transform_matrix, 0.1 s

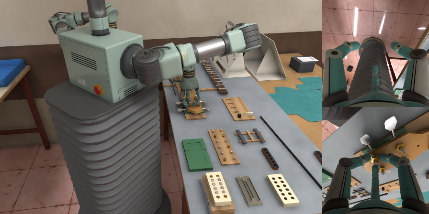R 361 -178 60, 4 -5 -100, 96 -26 5, 25, tips 0 -21 146, 18 10 146, -18 10 146. L 380 372 188, 0 -1 -100, 98 -18 0, 80, tips 0 48 147, 42 -24 146, -41 -24 146. Base. Camera -516 -736 709, 64 54 -55, 64 -77 -2
right matrix: 0.260 0.965 0.044 0.361 0.965 -0.258 -0.046 -0.178 -0.033 0.054 -0.998 0.060; gripper: 0.025; thumb: 0.000 -0.021 0.146; index: 0.018 0.010 0.146; middle: -0.018 0.010 0.146
left matrix: 0.178 0.984 0.003 0.380 0.984 -0.178 -0.008 0.372 -0.008 0.005 -1.000 0.188; gripper: 0.080; thumb: 0.000 0.048 0.147; index: 0.042 -0.024 0.146; middle: -0.041 -0.024 0.146
base: 0.000 0.000 0.000

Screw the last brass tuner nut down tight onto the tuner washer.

right matrix: 0.001 0.999 0.042 0.361 0.999 0.001 -0.047 -0.178 -0.047 0.042 -0.998 0.054; gripper: 0.018; thumb: 0.000 -0.017 0.146; index: 0.014 0.008 0.146; middle: -0.015 0.009 0.146
left matrix: 0.178 0.984 0.003 0.380 0.984 -0.178 -0.009 0.372 -0.008 0.005 -1.000 0.188; middle: -0.042 -0.024 0.146
